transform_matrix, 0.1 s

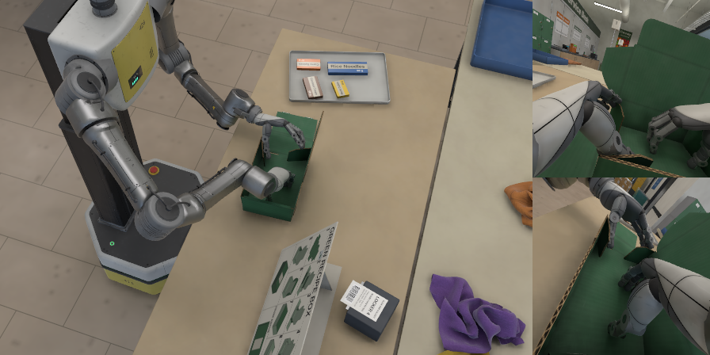R 576 -51 18, 6 1 -100, 18 98 2, 71, tips 11 6 134, 25 93 135, 7 93 135, -11 95 131. L 555 82 66, 55 -66 -51, -83 -48 -28, 101, tips 10 4 133, 25 -112 135, 6 -112 135, -12 -113 131. Base. Camera 906 -1062 1713, -19 52 -83, 94 35 1
right matrix: -0.982 0.180 0.060 0.576 0.181 0.984 0.006 -0.051 -0.058 0.017 -0.998 0.018; gripper: 0.071; thumb: 0.011 0.006 0.134; index: 0.025 0.093 0.135; middle: 0.007 0.093 0.135; ring: -0.011 0.095 0.131
left matrix: 0.058 -0.834 0.549 0.555 -0.575 -0.478 -0.664 0.082 0.816 -0.277 -0.507 0.066; gripper: 0.101; thumb: 0.010 0.004 0.133; index: 0.025 -0.112 0.135; middle: 0.006 -0.112 0.135; ring: -0.012 -0.113 0.131
base: 0.000 0.000 0.000

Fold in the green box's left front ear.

right matrix: -0.983 0.175 0.060 0.575 0.176 0.984 0.018 -0.054 -0.056 0.028 -0.998 0.003; gripper: 0.068; thumb: 0.011 0.010 0.133; index: 0.025 0.094 0.135; middle: 0.007 0.092 0.135
left matrix: 0.080 -0.823 0.562 0.551 -0.549 -0.507 -0.664 0.096 0.832 -0.255 -0.492 0.082; thumb: 0.009 0.005 0.133; ring: -0.012 -0.113 0.132
